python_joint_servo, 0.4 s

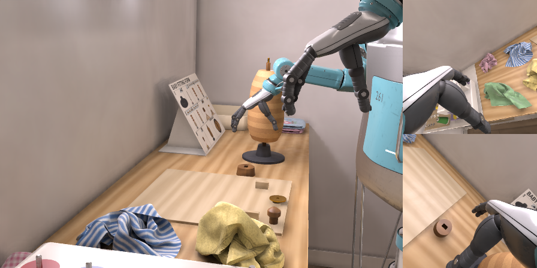R joints -39 48 49 118 58 -69 12, 298 -540 929, -9 5 -99, 95 -29 -10, 96, tips 18 -22 118, 22 115 119, 4 116 120. L joints 60 67 -20 131 73 -104 47, 409 319 1169, 0 0 -100, -100 0 0, 96, tips 15 12 123, 21 -106 124, 4 -106 125. Torso joints 345. Base. Camera 685 982 1289, -13 -96 -24, -99 13 2
right.servo_j([-0.682, 0.842, 0.856, 2.051, 1.010, -1.197, 0.209])
right.gripper.move(0.096)
right.move_thumb(0.018, -0.022, 0.118)
right.move_index(0.022, 0.115, 0.119)
right.move_middle(0.004, 0.116, 0.120)
left.servo_j([1.056, 1.163, -0.345, 2.291, 1.269, -1.818, 0.815])
left.gripper.move(0.096)
left.move_thumb(0.015, 0.012, 0.123)
left.move_index(0.021, -0.106, 0.124)
left.move_middle(0.004, -0.106, 0.125)
torso.move(0.345)
base.move(0.000, 0.000, 0.000)

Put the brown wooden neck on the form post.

right.servo_j([-0.536, 0.725, 0.520, 1.988, 0.663, -0.982, 0.338])
right.move_thumb(0.017, -0.021, 0.118)
right.move_middle(0.004, 0.116, 0.121)
left.servo_j([1.055, 1.164, -0.345, 2.291, 1.269, -1.817, 0.815])
